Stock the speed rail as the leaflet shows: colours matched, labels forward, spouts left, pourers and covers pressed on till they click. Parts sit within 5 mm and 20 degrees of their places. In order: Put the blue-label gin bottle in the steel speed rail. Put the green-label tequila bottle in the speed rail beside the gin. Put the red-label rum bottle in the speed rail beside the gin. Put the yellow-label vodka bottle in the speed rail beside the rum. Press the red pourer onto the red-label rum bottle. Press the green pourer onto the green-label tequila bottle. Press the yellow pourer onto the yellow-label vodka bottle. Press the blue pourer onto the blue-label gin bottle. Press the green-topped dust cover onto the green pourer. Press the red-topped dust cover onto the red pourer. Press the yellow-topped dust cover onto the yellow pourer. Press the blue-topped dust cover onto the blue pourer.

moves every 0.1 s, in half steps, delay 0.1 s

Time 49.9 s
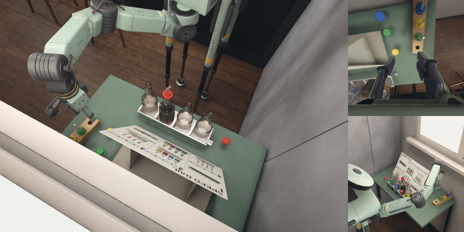C564 R429666328501600500418500558054e443632413

R426572494499496502500
R454564496
R477542497
R492522499
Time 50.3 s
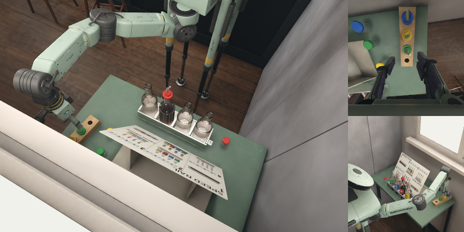C564 R414681327500600501417500556054e441641411

hold
R503502499
hold
R500500500
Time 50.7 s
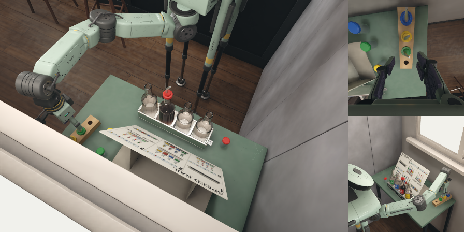C564 R415682327500600500417500556054e441641411

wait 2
R500524500
R500550500
R498568499
R498572499
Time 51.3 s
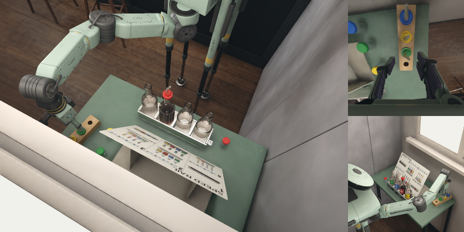C564 R414687327500600500417500556054e440644412

R500558500
R500540500500500500460
R500520500500500500460
R500508500500500500460
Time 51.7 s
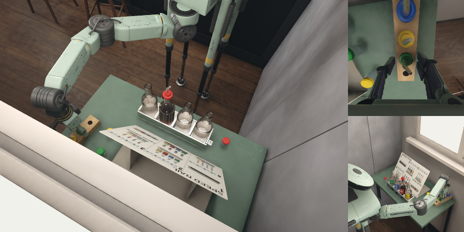C564 R414701327500600501417500556052e437650414

R500502500498500499460
R500500500498500499460
R500500500500500500500
hold
